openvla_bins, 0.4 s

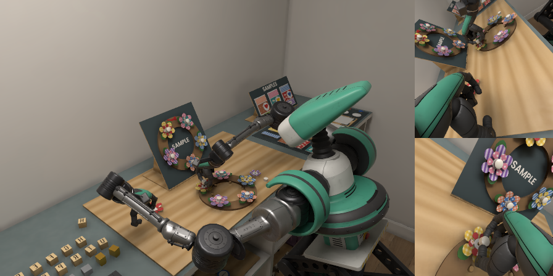R -11 185 1371, 2 89 45, -55 -36 75, 6, tips 17 31 106, 18 61 108, 6 43 69, -10 41 61, -21 40 55. L -202 263 1113, 3 89 46, -45 43 -78, 29, tips 16 -17 107, 16 -76 107, 7 -44 74, -9 -40 66, -21 -39 59. Base. Camera 829, -2 -89 -45

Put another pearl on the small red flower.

128 134 130 128 128 128 10 128 128 128 128 128 128 128 128 128 128 128 128 128 128 128 128 128 128 128 128 128 75 128 128 128 128 128 128 128 128 128 128 128 128 128 128 128 128 128 128
